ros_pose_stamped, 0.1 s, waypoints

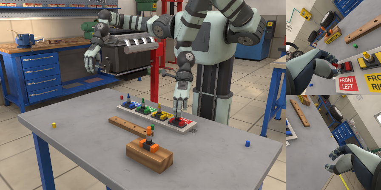R 431 -348 154, 0 1 -100, 97 26 0, 22, tips 12 22 104, 20 56 105, 5 57 105, -8 34 55. L 409 111 61, 0 0 -100, -88 -47 0, 19, tips 13 -24 104, 20 -55 106, 6 -55 106, -8 -34 55. Base. Camera 1074 538 411, -70 -63 -34, -67 74 0
right_pose: {position: {x: 0.4310, y: -0.3483, z: 0.1538}, orientation: {x: -0.610, y: -0.793, z: -0.001, w: 0.004}}
right_gripper: {position: 0.0218}
right_thumb: {thumb_x: 0.0121, thumb_y: 0.0222, thumb_z: 0.1043}
right_index: {index_x: 0.0196, index_y: 0.0563, index_z: 0.1049}
right_middle: {middle_x: 0.0052, middle_y: 0.0568, middle_z: 0.1050}
right_ring: {ring_x: -0.0085, ring_y: 0.0336, ring_z: 0.0550}
left_pose: {position: {x: 0.4088, y: 0.1113, z: 0.0614}, orientation: {x: 0.859, y: -0.513, z: -0.002, w: 0.001}}
left_gripper: {position: 0.0188}
left_thumb: {thumb_x: 0.0130, thumb_y: -0.0240, thumb_z: 0.1043}
left_index: {index_x: 0.0200, index_y: -0.0554, index_z: 0.1056}
left_middle: {middle_x: 0.0056, middle_y: -0.0553, middle_z: 0.1056}
left_ring: {ring_x: -0.0084, ring_y: -0.0335, ring_z: 0.0555}
base: {forward: 0.0000, left: 0.0000, turn_left: 0.000}

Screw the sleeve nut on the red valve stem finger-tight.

right_pose: {position: {x: 0.4312, y: -0.3489, z: 0.1537}, orientation: {x: -0.613, y: -0.790, z: -0.002, w: 0.003}}
right_gripper: {position: 0.0224}
right_thumb: {thumb_x: 0.0118, thumb_y: 0.0216, thumb_z: 0.1043}
right_index: {index_x: 0.0201, index_y: 0.0565, index_z: 0.1048}
right_middle: {middle_x: 0.0052, middle_y: 0.0572, middle_z: 0.1050}
right_ring: {ring_x: -0.0085, ring_y: 0.0339, ring_z: 0.0536}
left_pose: {position: {x: 0.4092, y: 0.1110, z: 0.0612}, orientation: {x: 0.858, y: -0.513, z: -0.003, w: 0.001}}
left_gripper: {position: 0.0183}
left_thumb: {thumb_x: 0.0128, thumb_y: -0.0245, thumb_z: 0.1043}
left_index: {index_x: 0.0200, index_y: -0.0534, index_z: 0.1056}
left_middle: {middle_x: 0.0056, middle_y: -0.0533, middle_z: 0.1057}
left_ring: {ring_x: -0.0084, ring_y: -0.0335, ring_z: 0.0556}
base: {forward: 0.0007, left: 0.0005, turn_left: 0.001}
